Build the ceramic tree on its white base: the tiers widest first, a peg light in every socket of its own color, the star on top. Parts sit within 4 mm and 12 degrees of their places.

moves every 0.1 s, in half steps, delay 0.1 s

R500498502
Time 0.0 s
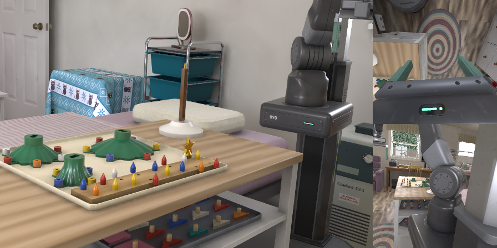C513 R604523560500600500584500446110e612437648

B500501499
B500505495
B500510489
B501515484
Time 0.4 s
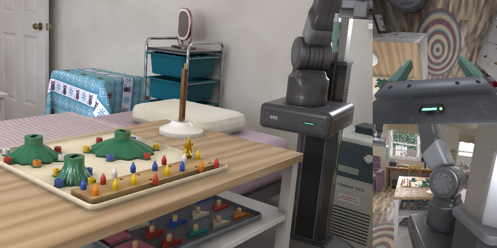C513 R603523559500600500583500445110e613437648

B501520479
B502525474
B502529469
B502533464
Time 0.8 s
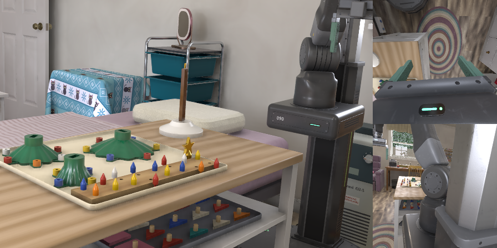C513 R600523555500600500579500439110e616437643

B502537460
B503542455
B504546451
B504550447
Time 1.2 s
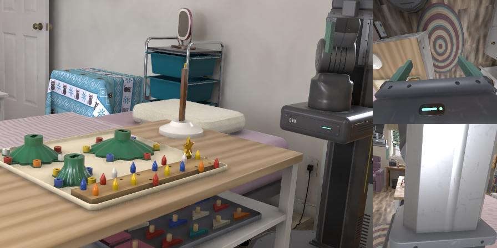C513 R594523548500600500571500429110e620437633

B505553443
B505556439
B506559437
B506562434
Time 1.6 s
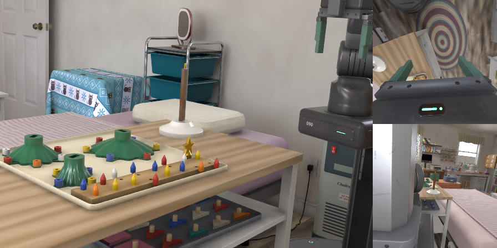C513 R584522539500600500557500418110e625437619

B508565430
B508567428
B507568426
B506569425
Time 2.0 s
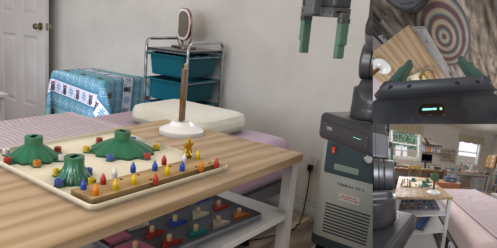C513 R570522530500600500538500407110e626438598

B507570424
B507571423
B507572422
B508573421
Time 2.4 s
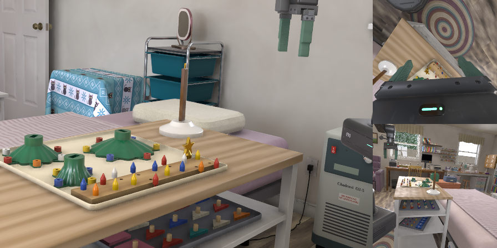C513 R553522526500600500515500401110e624438578

B508573421
B508572422
B507572423
B507571424
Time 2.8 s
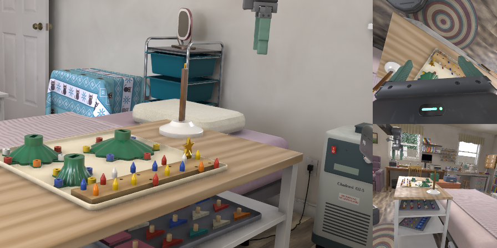C513 R535522525500600500490500400110e616438559

B507570427
B507568428
B508566428
B509563430
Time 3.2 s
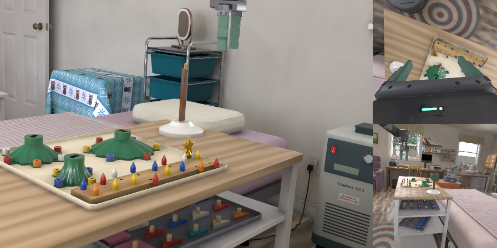C513 R518522528500600500468500405110e605438542

B508560433
R499504496 B506558438
B504555441
B503551445
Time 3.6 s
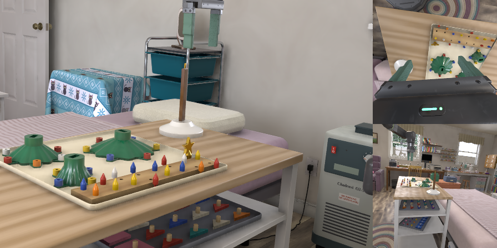C513 R504522534500600500449500414110e592438530

B503547449
B503544453
B503540457
B503537462
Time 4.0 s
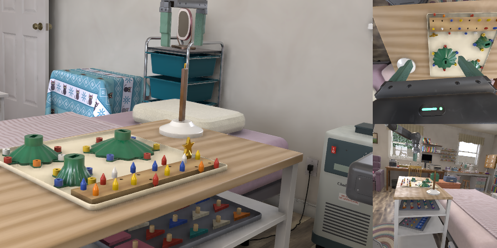C513 R494523540500600500437500423110e581438523

B503532466
B502527471
B501522476
B501518480
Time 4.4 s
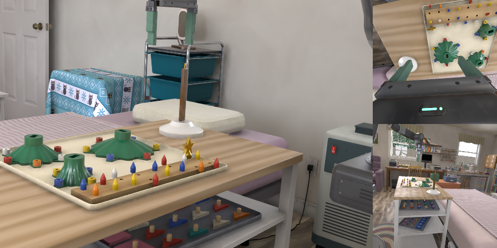C513 R487523545500600500429500429110e573437519

B500513485
B500508491
hold
hold
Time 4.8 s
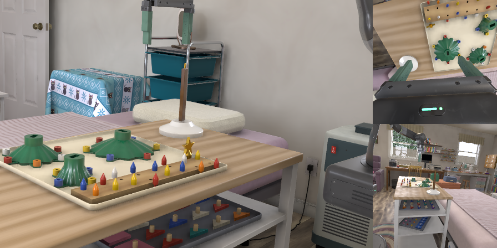C513 R486522547500600500426500432110e569437517

hold
hold
hold
R498512500497504497500
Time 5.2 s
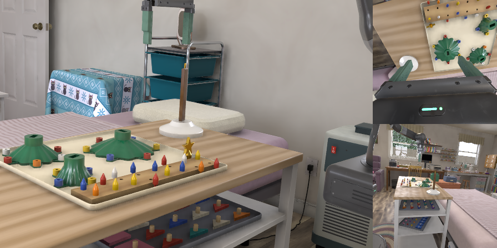C513 R486523547500600500427500432110e569437517

R492524500493510494500
R481540502490518491500
R475550502484524488500
R471556502482526488500
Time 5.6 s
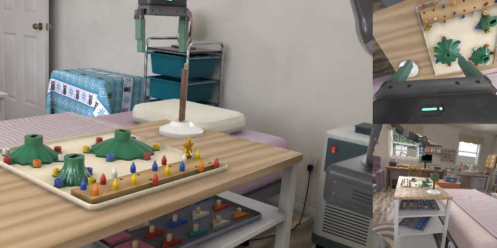C513 R483527547504600495422500438110e563440519

R471556500480526489460
R472556498480526489460
R471556500479528491460
R469556499479528493500
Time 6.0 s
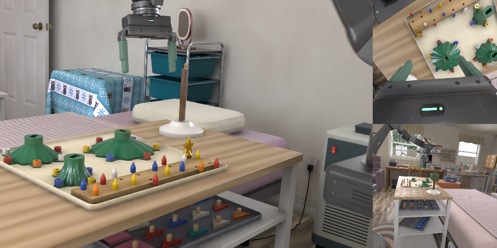C513 R475541547511597477410500457108e550451525

R469556499479526493463
R467558499479526493500
R467562499479528495500
R469566501478528497500
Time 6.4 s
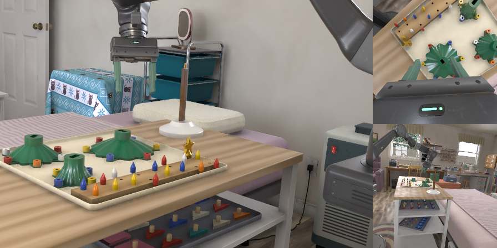C513 R467554547510591459403501477069e539462532

R471566502480524499500
R480556499485516501500
R490542498492510500500
R496524499
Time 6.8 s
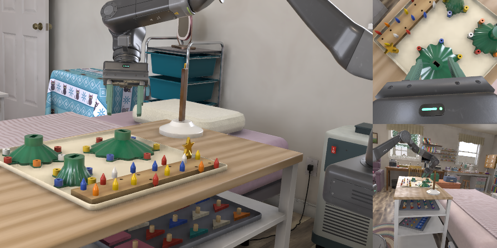C513 R462568547504584446400500493060e532473538

hold
hold
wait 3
R504500499
R506500499
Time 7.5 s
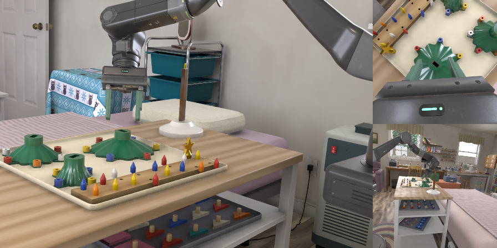C513 R461569547503584446400500494060e531475539

hold
hold
hold
R502518500
R502536498
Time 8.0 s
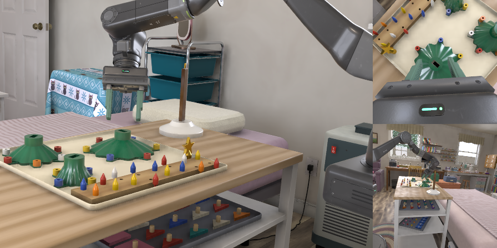C513 R461570547503584446400500494060e531475539

R500542498
R500534498
R502524500
R504516501498500500475
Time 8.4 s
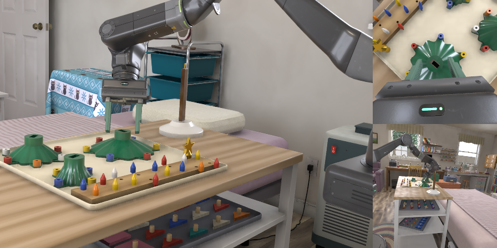C513 R461578547504584446400500494060e529479540

R502508500
R502504500
hold
hold
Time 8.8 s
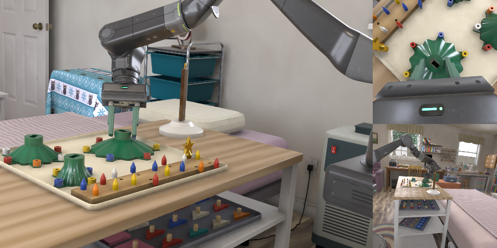C513 R461580547504583445400501494040e528481540

hold
hold
R502500498502500502494
hold
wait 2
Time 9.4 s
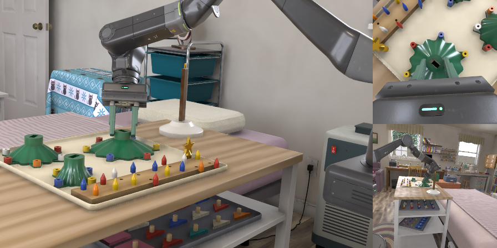C513 R461580547504584445400500494040e528480540

R502482500
R502458500
R503428503500502500500
R507410506498504500500
R510400510500506500500
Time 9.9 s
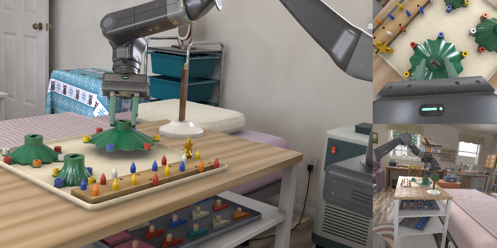C513 R461571547503584446400500494040e531476539

R513398515500510500500
R515400524500514500500
R521404534500520500500
R528412541500526502500
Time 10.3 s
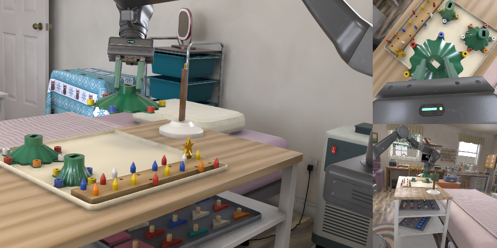C513 R464549551499584446400500502040e539464539

R532422548500530502500
R535436555498534500500
R536450557498536500500
R536462557500534500500
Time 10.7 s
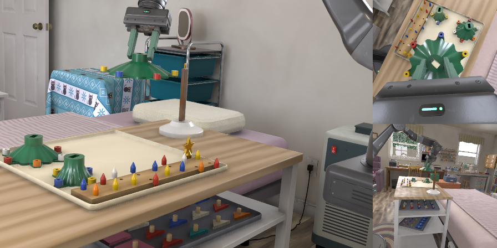C513 R470532561486584447403500525040e551454541

R536470557502534500500
R536478557500536500500
R538482558500536500500
R538484560500534500500
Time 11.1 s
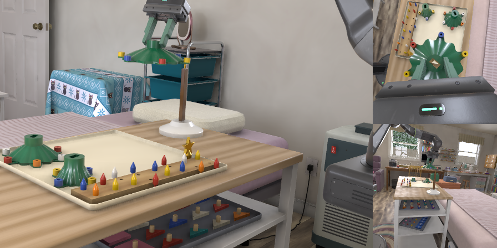C513 R477525574472584452414500550040e562448544

R536484559500534500500
R536488557500536500500
R538488558500536500500
R538492558500534500500
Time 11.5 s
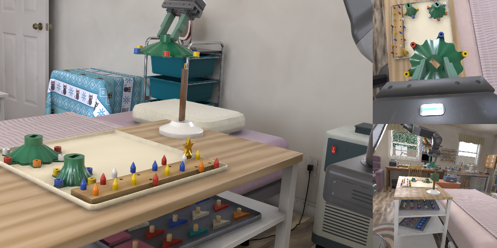C513 R485522588460583462430500572040e570443546

R538494560502534500500
R536502557502534500500
R535510553500532500500
R526520539500524500500
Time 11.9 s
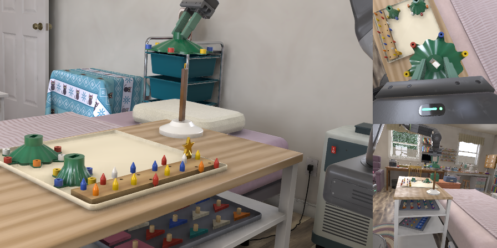C513 R493521601452584474452500588040e576441547

R516526522500514500500
R506518508500506500500
R504506501
hold
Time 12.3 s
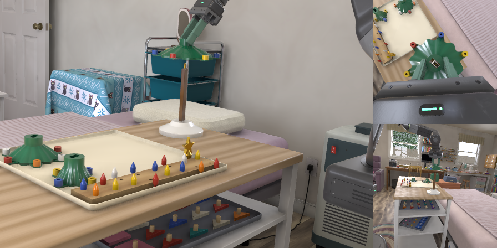C513 R496525607449584480463500593040e578441549

R502498498
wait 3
R501500496
hold
R500498498
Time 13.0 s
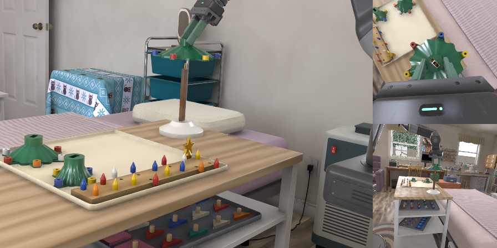C513 R497525607449584480463500593040e578441548

hold
hold
R502518498500502500500
R502536498
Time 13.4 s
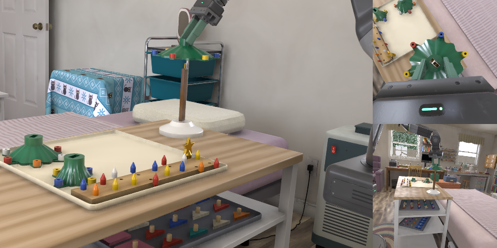C513 R496525607449584480463500593040e578441548

R500540498
R500534498
R502532498
R502534500
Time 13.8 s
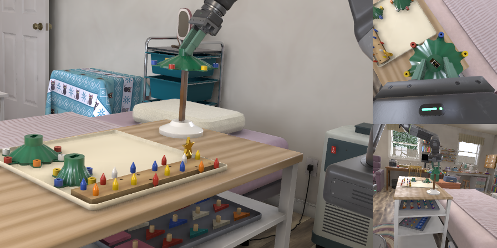C513 R496533607449584480464500593040e576443550

R502552500
R502570498
R502580498
R502584498
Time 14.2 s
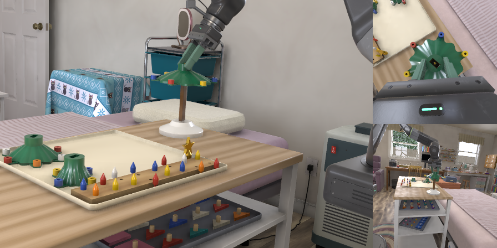C513 R496542607449584480464500593040e572446554

R502584498
R502580498
R502568498
R502550498
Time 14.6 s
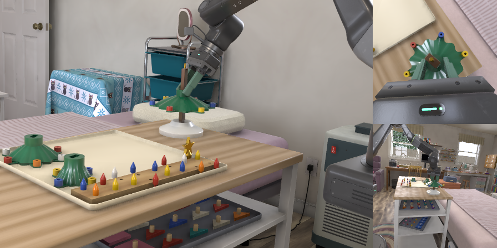C513 R496563607449584480464500593040e566453560

R502528498
R500514498500502500520
R500508498
hold
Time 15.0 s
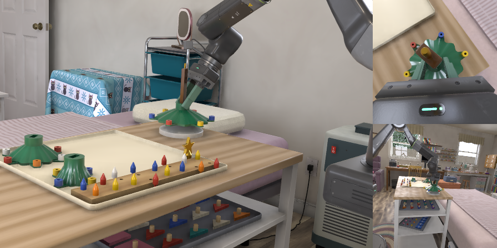C513 R496571607449584481465500594040e564456563

hold
hold
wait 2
R518492504
R539482511
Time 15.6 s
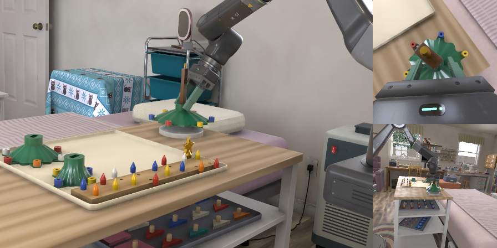C513 R496571607449584481465500594060e564456563

R563468512
R577458505
R572454473500498500500
R553460438
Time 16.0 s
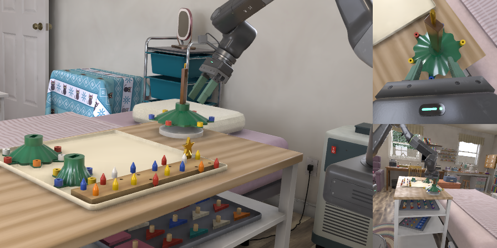C513 R508565609449584481465500594060e572451562

R518472414
R483484402
R456494406500498500500
R439498414
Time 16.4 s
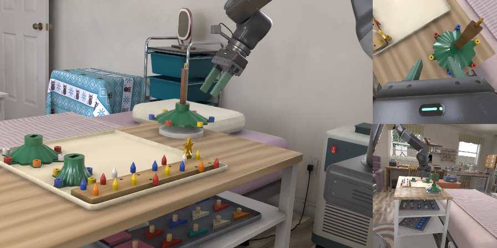C513 R514558595449584481464500593060e578441549

R427502424
R419504430500498500500
R416506436
R413506439
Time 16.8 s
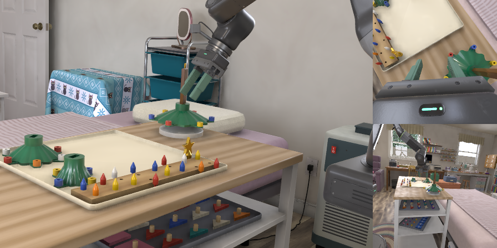C513 R497558575449584480463500593060e572441541

R410506443
R410508445
R410506447
R412506445500498502500
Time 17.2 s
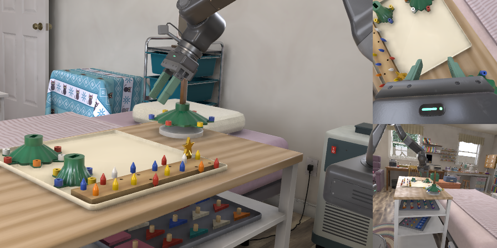C513 R477559562449584480463500593060e561445535

R412506445
R412506447
R410508445500500500500
R412508445
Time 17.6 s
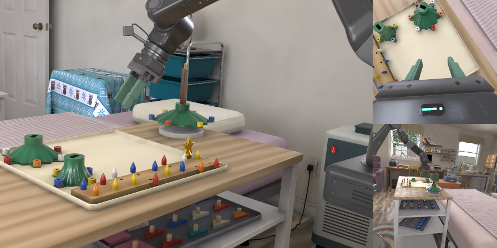C513 R457561550449584479462500592060e550451529

R412506445500498502500
R412506447
R412510447
R414512446
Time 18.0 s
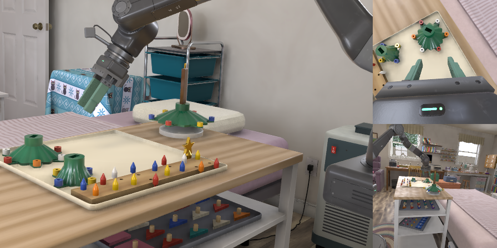C513 R439562539450584479461500592060e538461523

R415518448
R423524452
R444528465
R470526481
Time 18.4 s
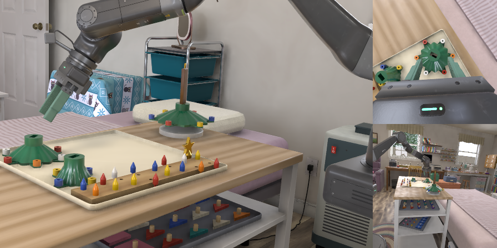C513 R417567526450584478461500592060e527474517

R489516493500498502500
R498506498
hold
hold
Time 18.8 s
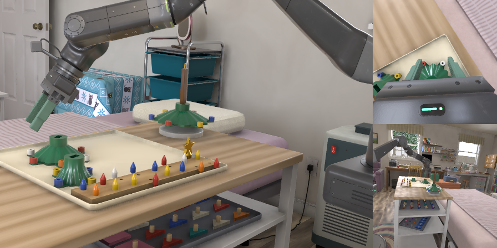C513 R413571523450584478460500592060e523480516

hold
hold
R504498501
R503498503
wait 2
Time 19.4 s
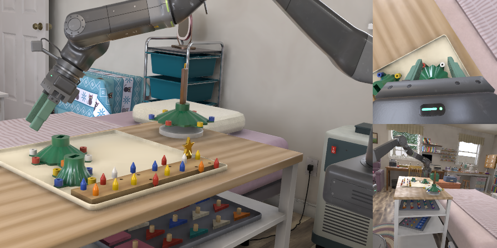C513 R413570523450583478460500592060e523480516

hold
R518500502503498497500
R534500504504496493500
R552498506505494489500
R564500508505492487500
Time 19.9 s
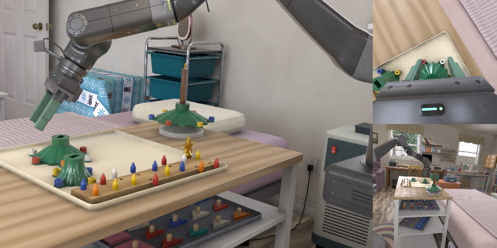C513 R416570524452585479459500591060e525478516

R555500509507494489500
R539502507504496491500
R522502501501496494500
hold
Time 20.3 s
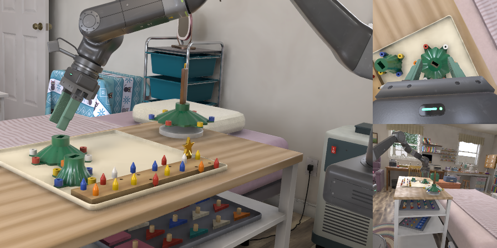C513 R427570526460590480455500589060e529472516

R502500500
hold
R502502500
R502514498
